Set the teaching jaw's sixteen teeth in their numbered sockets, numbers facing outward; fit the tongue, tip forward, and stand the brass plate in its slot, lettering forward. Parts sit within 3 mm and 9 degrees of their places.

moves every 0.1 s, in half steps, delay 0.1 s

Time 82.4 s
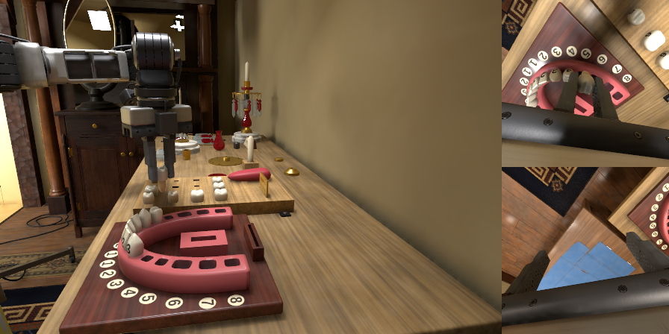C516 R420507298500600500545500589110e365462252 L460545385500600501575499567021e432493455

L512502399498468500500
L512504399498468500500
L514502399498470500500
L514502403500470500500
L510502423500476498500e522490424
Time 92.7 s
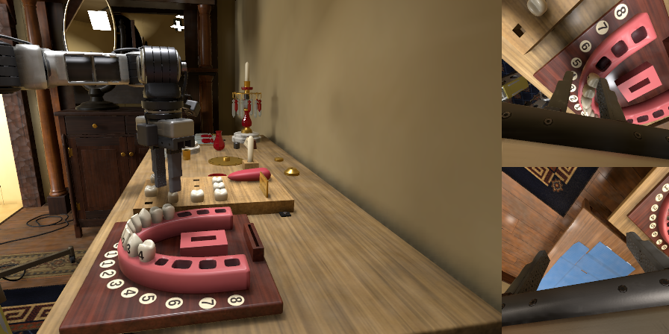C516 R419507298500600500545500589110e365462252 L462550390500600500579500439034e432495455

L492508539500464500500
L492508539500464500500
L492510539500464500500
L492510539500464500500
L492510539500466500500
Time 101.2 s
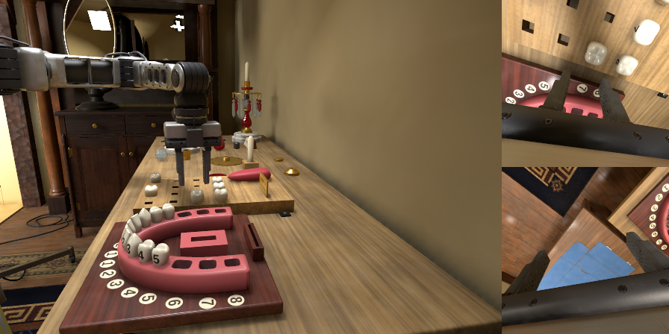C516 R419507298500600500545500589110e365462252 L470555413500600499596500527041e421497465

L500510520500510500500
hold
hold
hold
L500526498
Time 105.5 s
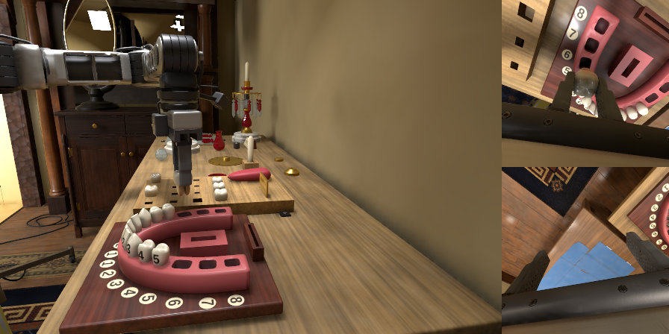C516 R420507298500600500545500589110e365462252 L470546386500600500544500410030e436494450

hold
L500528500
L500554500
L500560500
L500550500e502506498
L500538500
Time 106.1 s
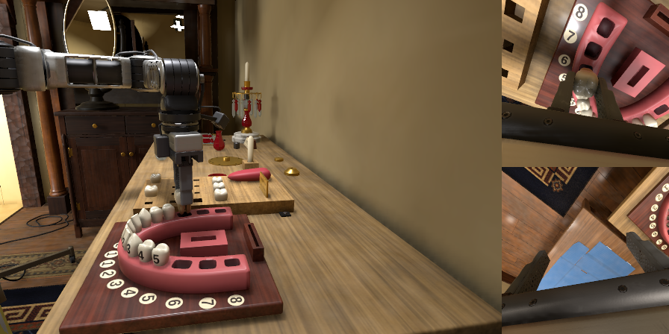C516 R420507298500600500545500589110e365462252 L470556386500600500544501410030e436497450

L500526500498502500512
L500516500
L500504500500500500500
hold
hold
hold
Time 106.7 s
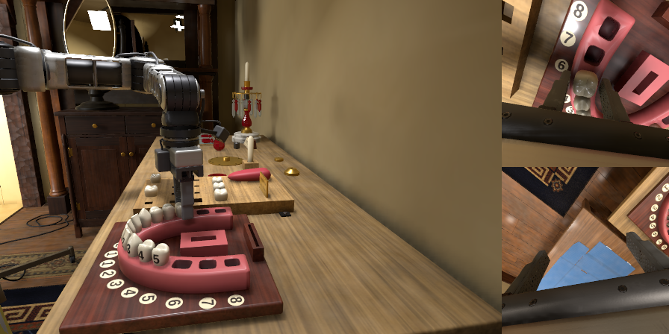C516 R420507298500600500545500589110e365462252 L470561386500600500544500410042e437498450

L500476500
L502454502500498500500
L503450506500488500500
L503460512500478500500
L508474523500470500500
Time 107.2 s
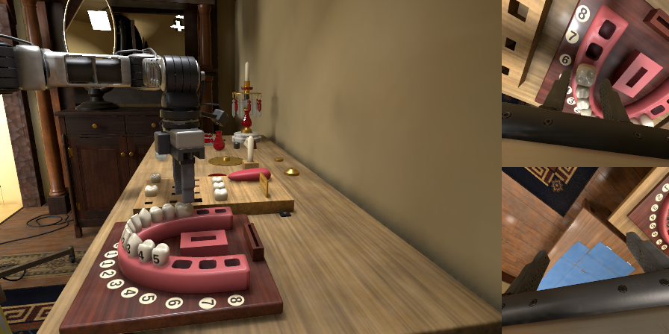C516 R419507298500600500545500589110e365462252 L470552387500600500549500413042e436496450

L513488531500466500500
L514496536500464500500
L514500538500462500500
L514504538500462500500
L514506536500462500500
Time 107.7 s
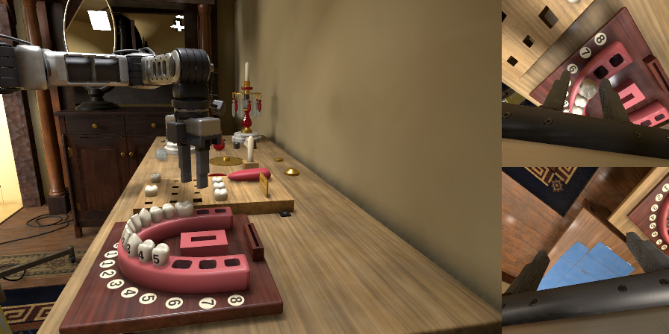C516 R420507298500600500545500589110e365462252 L474550396500600500575500434042e432495455

L514508538502464500500
L514508538502464500500
L514508536500462500500
L514508536500462500500
L512508537500464500500
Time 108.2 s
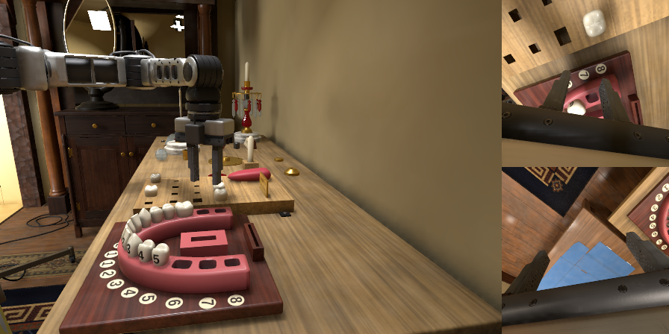C516 R419507298500600500545500589110e365462252 L478552406500600500594500465042e429496459

L512510537500464500500
L514510536500464500500
L514512536500462500500
L513514533500462500500
L513516531500464500500
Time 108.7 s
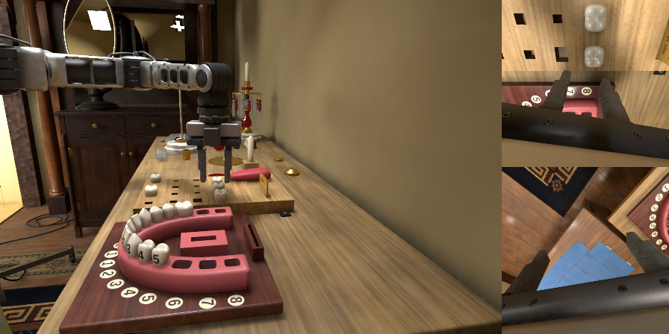C516 R420507298500600500545500589110e365462252 L482555416500600500600500500042e426497461

L510512525500472500500
L506508519500482498500
L503504508500490498500
L502502502
hold
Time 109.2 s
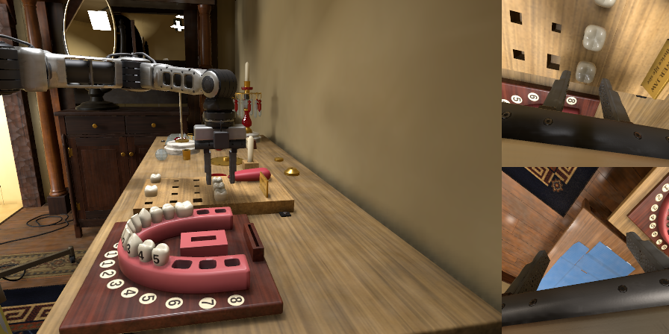C516 R419506298500600500545500589110e365462252 L484558421500600500598500519042e424497463

hold
L500526500
L500548500
L500544500
L498528500
L498514500
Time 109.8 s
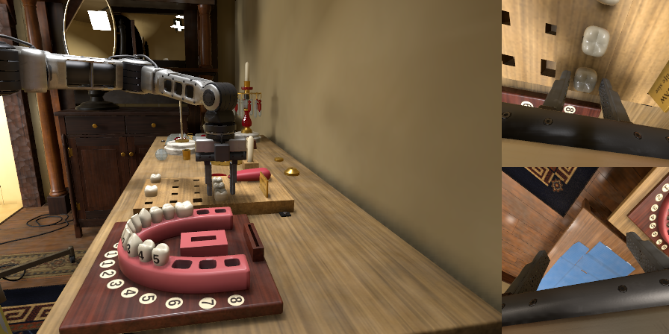C516 R420507298500600500545500589110e365462252 L484565421500600500598500519042e425498462

L500504500
hold
L500498500500500500460
L500498500500500500460
L500500500500500500470
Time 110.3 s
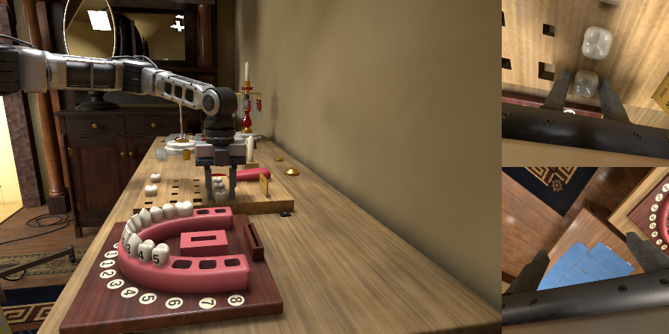C516 R420507298500600500545500589110e365462252 L484567421500600500598500519030e425499462

hold
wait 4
L500478500e502490500
L500456500
L498438498500490500500
L499428490502480502500
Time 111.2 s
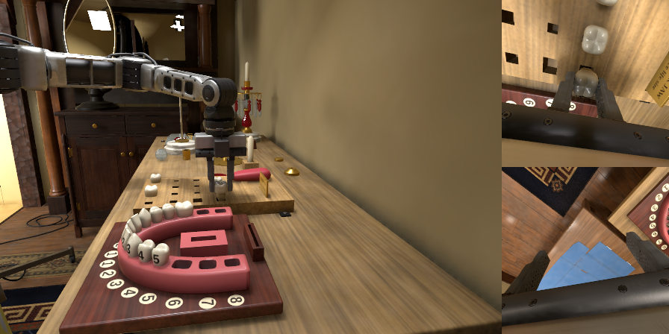C516 R419507298500600500545500589110e365461252 L483560421500600500598500520030e425497462

L499428472502472502500
L499436452500466500500
L497456433500462500500
Re500500502 L494476421500462500500e536488465
L495492415500462500500
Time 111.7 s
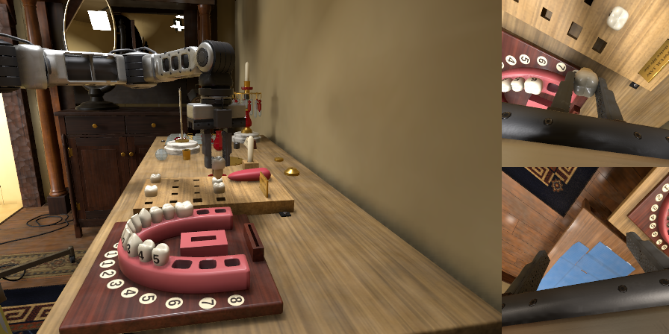C516 R419506298500600500545500589110e365461252 L483545409500600500588500548030e429495459

L495500415500462500500
L495504415498462500500
L495502415498462500500
L495502413500462500500
L495502413500462500500e534492441
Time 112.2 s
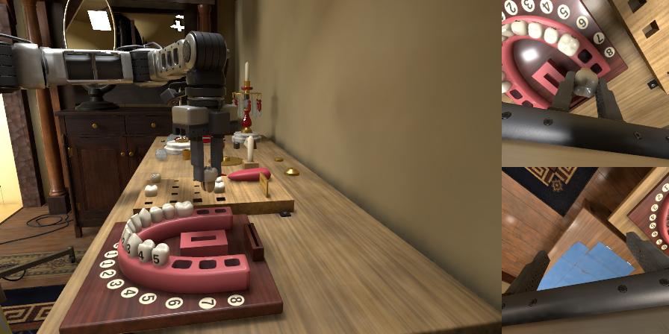C516 R420506298500600500545500589110e365461252 L481544386500600500565500576030e439494446

L495502415498462500500
L495500415498462500500
L495502415500462500500
L495504415500462500500
L495504415500462500500
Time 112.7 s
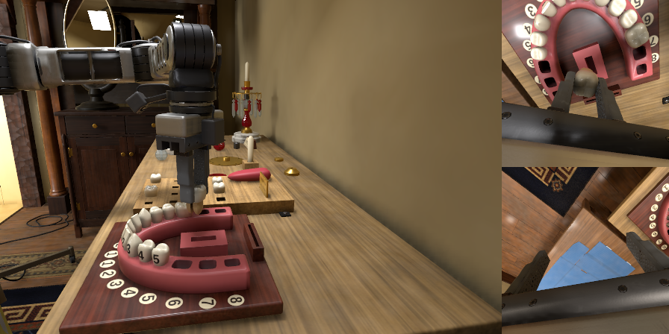C516 R420506298500600500545500589110e365462252 L479545362499600500534500594030e447493429

L494502419500464498500
L497500435500472498500
L496500455498480500500
L498500478498490500500
hold
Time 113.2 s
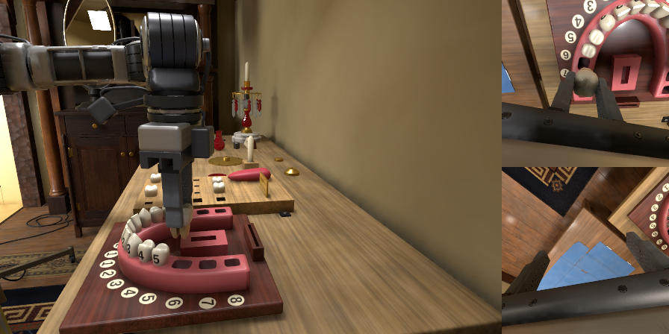C516 R420507298500600500545500589110e365462252 L478546345500600500508500600030e451493412

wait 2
L500500500
L500504500
L500528500e500506502
L500552500e500514502
L500558500
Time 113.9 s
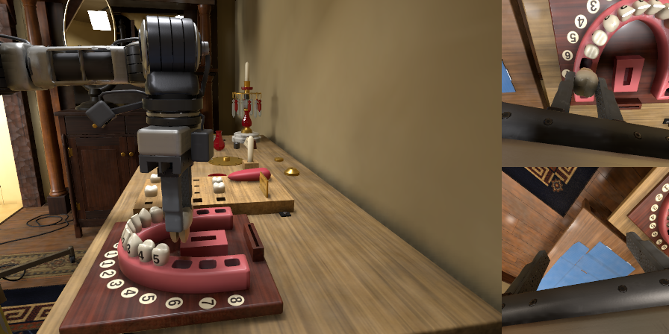C516 R419506298500600500545500589110e365461252 L478548344500600500508500600030e451494411

L500552500
L500540500
L500528500500500500512
L500514500
L500504500
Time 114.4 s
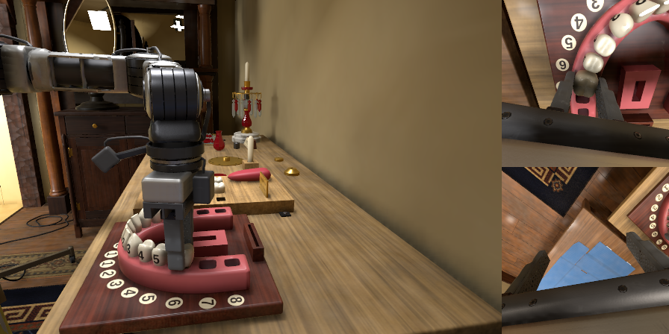C516 R420507298500600500545500589110e365461252 L478561344500600500508500600042e451499411

hold
hold
hold
L500476500
L500454504
L492444517500510500500
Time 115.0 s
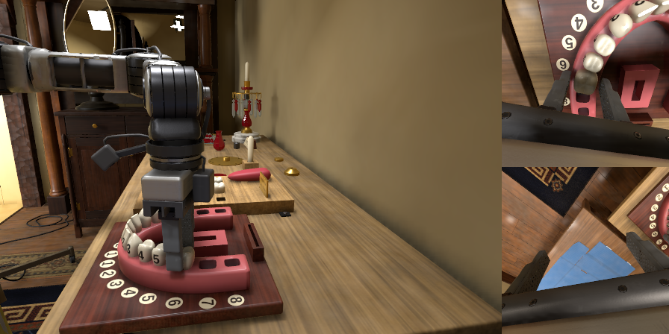C516 R420507298500600500545500589110e365461252 L478558344500600500508500600042e451499411

L482450536500522500500
L474468560500530500500
L466488577500534500500
L461500583500538500500e475496584
L461504583500538502500e467496585
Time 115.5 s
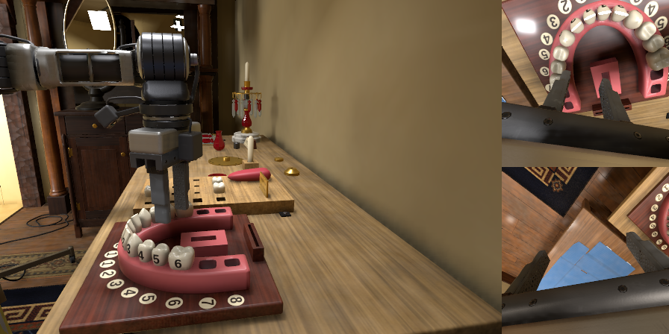C516 R420507298500600500545500589110e365462252 L472549359501600500532500595042e449495425

L461508583502538502500
L461508585502536500500
L463506585500536500500
L461506585500538502500
L461508583502538502500
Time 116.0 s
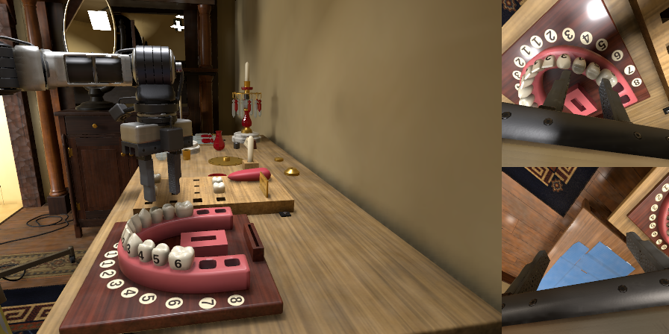C516 R420506298500600500545500589110e365462252 L461551382500600499563500577042e438495448

L461508583502536500500
L463506583500536500500
L463506583500538500500
L461508585502538500500
L461508583502538500500
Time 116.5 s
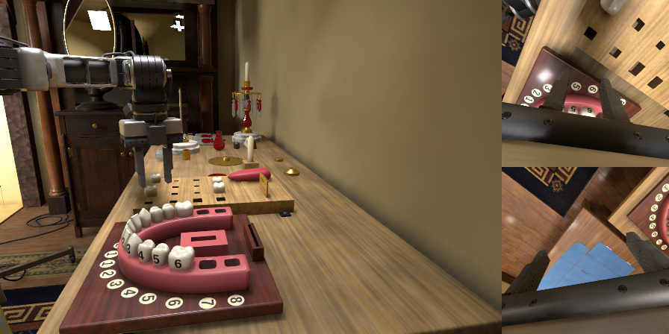C516 R420507298500600500545500589110e365462252 L451553405500600500586500550042e418496467

L463512583500538502500
L466518579500536502500
L472520561502528500500
L480518538502520500500
L490510519
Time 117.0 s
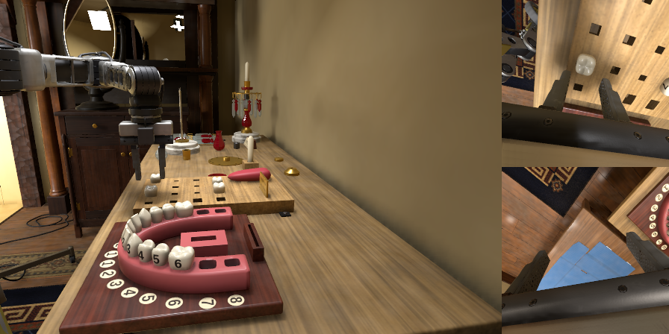C516 R419506298500600500545500589110e365462252 L442557425500600500598500522042e394496478

L499504506500504500500
L502500500
hold
L500504500
L500524500
L500544500
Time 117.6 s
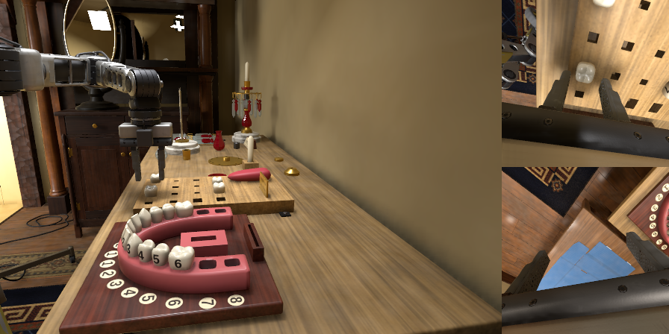C516 R419507298500600500545500589110e365462252 L441558427500600500598500518042e392495478

L500544500e510504499
L500528500e508506499
L500512498
L500504500
hold
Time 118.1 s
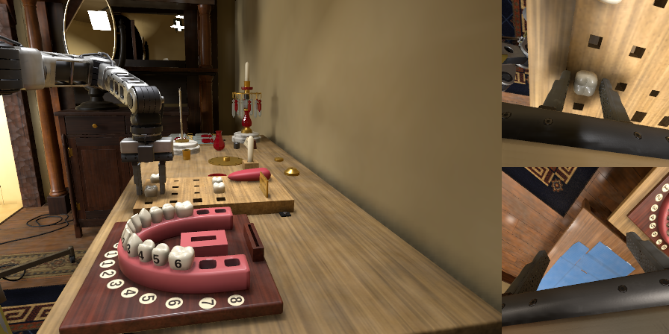C516 R419506298500600500545500589110e365461252 L441567426500600500598500519042e393495478

L500500500500500500460
L500500500500500500460
L500500500500500500463
hold
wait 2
L500480500
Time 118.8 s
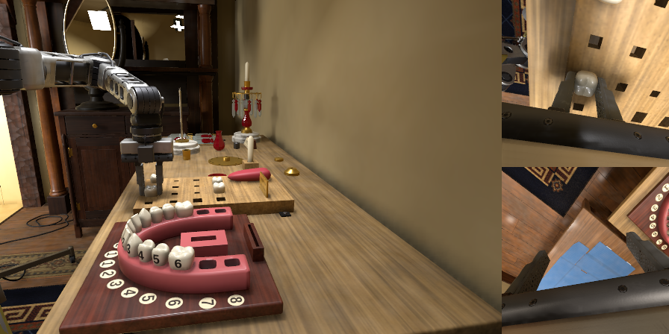C516 R419507298500600500545500589110e365461252 L441567427500600500598500518029e393495478

L500460500
L500448498500508500500
L502444498500516500500
L507446495500526500500
L511452489500532500500
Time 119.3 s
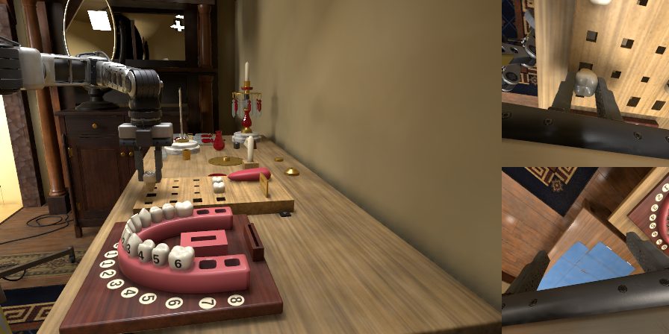C516 R420507298500600500545500589110e365461252 L442556426500600500599500513029e392495478

L516458482500536500500
L523464476500536500500
L529474473500534500500
L533484469500534500500
L536490465500536500500
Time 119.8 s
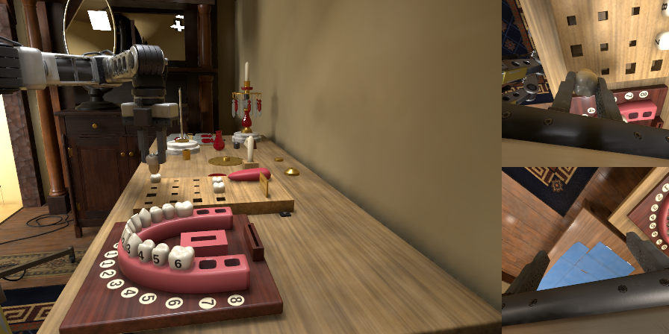C516 R419507298500600500545500589110e365461252 L447546421500600500598500480029e400496476

L536496465500536500500
L536500465500534500500
L536500465500534500500
L536500465500536498500
L536502465500536498500
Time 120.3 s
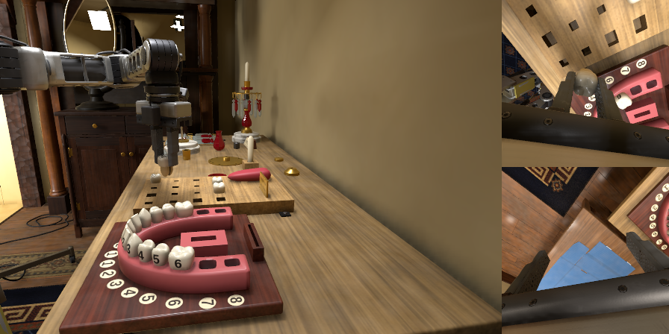C516 R420507298500600500545500589110e365461252 L456544411499600500586501449029e414495469

L534502465500534500500
L534502465500534500500
Re500500500 L536502465500536500500e539494470
L536502463500536500500
L536502463500534498500
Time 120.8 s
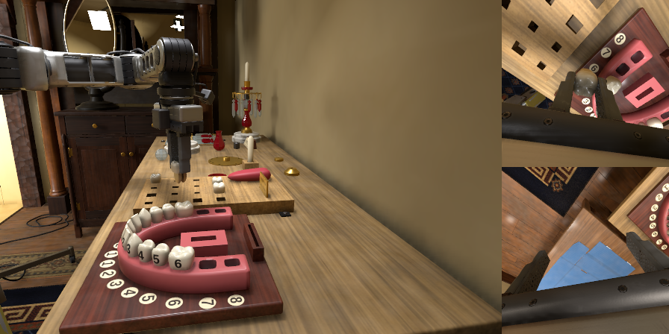C516 R420507298500600500545500589110e365461252 L466545402500600500563501423029e426495461

L534504465500534498500
L536502465498536500500
L535500467498534500500
L527500473500526500500
L518500482500518498500
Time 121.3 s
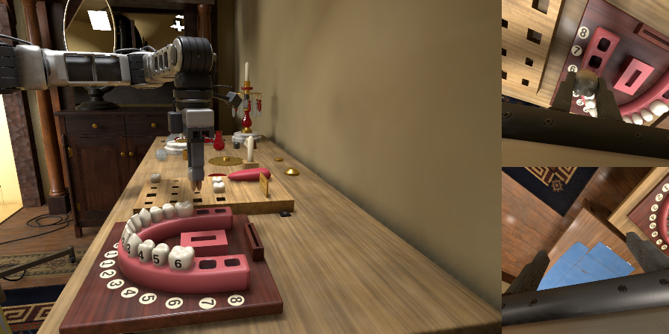C516 R420507298500600500545500589110e365461252 L476546392500600500535500406029e435495452

L509500491500510498500
hold
hold
hold
L500528500
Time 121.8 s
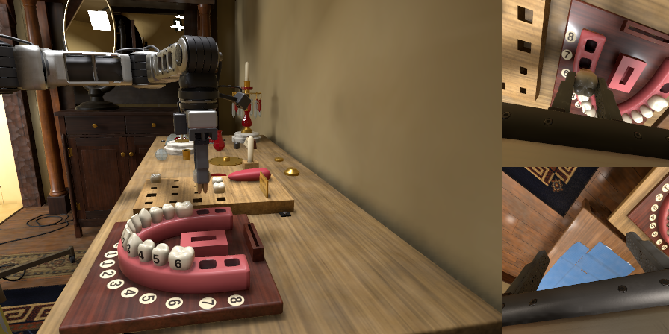C516 R420507298500600500545500589110e365461252 L478546389501600500526500403029e437495449

L500556500
L500560502
L500550500
L500540500
L500528500500500500513e502498498
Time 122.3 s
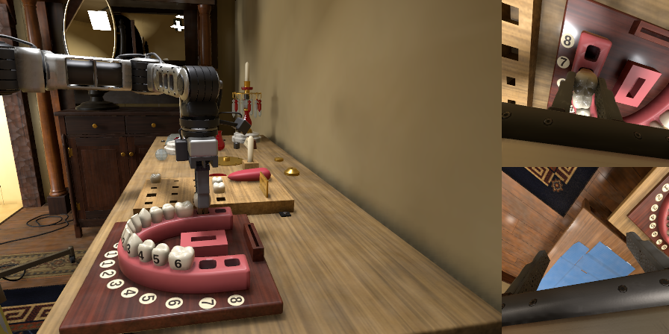C516 R420507298500600500545500589110e365461252 L478558389500600500526500404029e437499449

L500514500e500496500
L500502500
hold
hold
hold
L500476500
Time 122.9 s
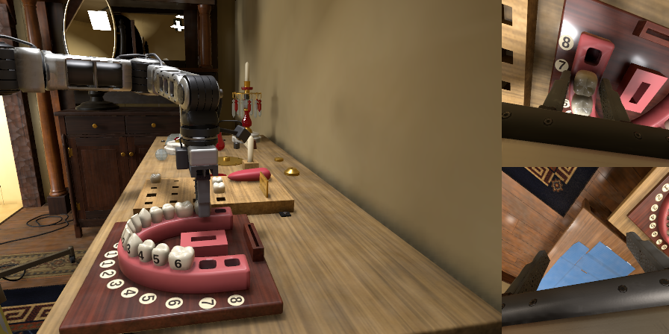C516 R420506298500600500545500589110e365461252 L478561390500600500526500404042e437499449

L500454502500498500500
L499450506500488500500
L501458514500478500500
L501472526500470500500
L502486536500464502500
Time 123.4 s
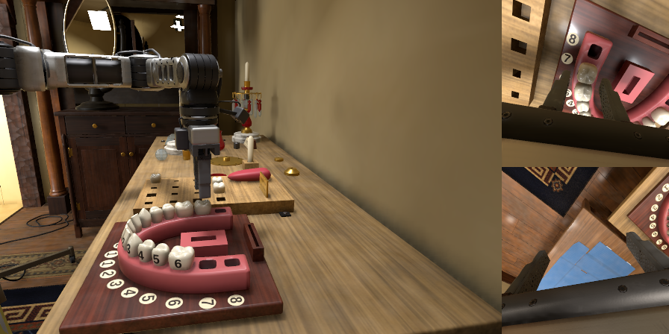C516 R419507298500600500545500589110e365461252 L478551391500600500535500406042e436496450

L502496540500462502500
L504502543500460500500
L502504542500462500500
L502504542500462500500
L502506542500462500500
